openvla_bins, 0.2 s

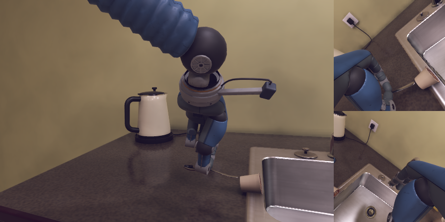R 391 -86 366, 3 99 14, 25 -15 96, 154, tips 26 -17 196, 37 167 199, 7 168 200, -22 168 194. L 97 148 572, -12 97 19, -29 15 -94, 0, tips 30 -63 176, 34 -83 178, 11 -70 111, -19 -66 99. Camera 279, -4 -99 -14

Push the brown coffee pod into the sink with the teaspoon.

128 128 128 128 128 128 255 128 128 128 128 128 128 128 128 128 128 128 128 132 136 128 128 128 128 1 128 128 128 128 128 128 128 128 128 128 128 128
